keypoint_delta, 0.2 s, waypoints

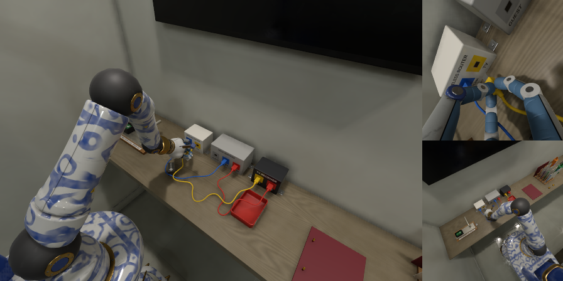R -92 648 677, 42 69 58, -41 72 -56, 5, tips 0 -4 142, 12 4 146, -13 5 146. Base. Camera 705, 2 65 76, 100 -2 0

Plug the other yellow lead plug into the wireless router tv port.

R507505507503494505498503498t500501500i468493478m531493479 B500500500
